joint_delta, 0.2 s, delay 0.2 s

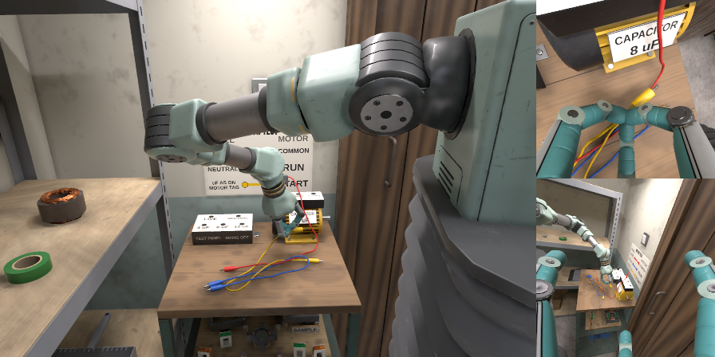R joints 44 36 -1 107 -91 99 -135, 449 -157 519, 3 100 -9, 95 -6 -29, 142, tips 0 -82 147, 71 41 147, -71 41 147. L joints 32 76 -62 106 80 -52 165, 423 413 84, 33 -18 -93, 42 -85 31, 0, tips 0 5 134, 7 -2 135, -7 -2 135. Torso joints 493. Base. Camera -415 251 558, 91 24 -35, 25 -97 -2

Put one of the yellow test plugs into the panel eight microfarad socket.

L519539506578334396477533t500477476i469516461m531516461 B500500500
